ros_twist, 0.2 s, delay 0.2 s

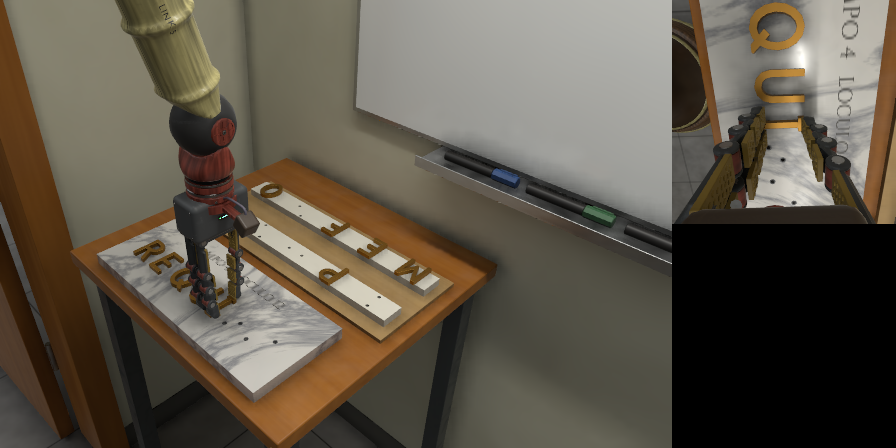R 530 -114 49, -1 0 -100, 97 -26 -1, 38. Camera 16 -576 633, 73 38 -56, 48 -88 2

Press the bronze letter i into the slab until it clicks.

twist: {linear: {x: 0.003, y: -0.002, z: 0.057}, angular: {x: 0.00, y: 0.00, z: 0.00}}
gripper: {position: 0.038}
